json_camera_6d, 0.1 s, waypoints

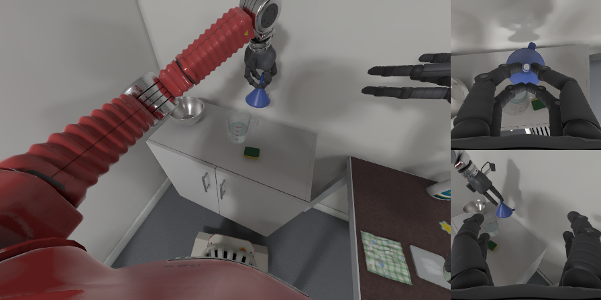R 369 -161 318, -32 -48 82, 94 -30 19, 126, tips 18 -74 147, 18 74 147, -18 74 147, -18 -74 147. L 129 -256 561, 22 27 94, 86 40 -32, 10, tips 18 13 147, 18 -13 146, -18 -6 144, -18 6 144. Camera 535, 0 -61 -79
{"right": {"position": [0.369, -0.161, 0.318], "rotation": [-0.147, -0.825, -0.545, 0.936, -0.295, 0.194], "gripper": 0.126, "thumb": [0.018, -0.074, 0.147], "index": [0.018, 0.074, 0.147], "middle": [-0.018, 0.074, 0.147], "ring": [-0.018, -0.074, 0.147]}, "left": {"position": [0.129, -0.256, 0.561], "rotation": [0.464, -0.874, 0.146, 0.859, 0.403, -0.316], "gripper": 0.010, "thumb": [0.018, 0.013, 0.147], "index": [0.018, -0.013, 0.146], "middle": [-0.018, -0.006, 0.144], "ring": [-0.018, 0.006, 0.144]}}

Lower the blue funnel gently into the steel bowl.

{"right": {"position": [0.368, -0.160, 0.318], "rotation": [-0.147, -0.825, -0.545, 0.936, -0.295, 0.193], "gripper": 0.126, "thumb": [0.018, -0.074, 0.147], "index": [0.018, 0.074, 0.147], "middle": [-0.018, 0.074, 0.147], "ring": [-0.018, -0.074, 0.147]}, "left": {"position": [-0.021, -0.279, 0.580], "rotation": [0.249, -0.947, 0.205, 0.962, 0.217, -0.167], "gripper": 0.000, "thumb": [0.019, 0.004, 0.143], "index": [0.018, 0.002, 0.140], "middle": [-0.018, 0.001, 0.141], "ring": [-0.018, -0.001, 0.141]}}
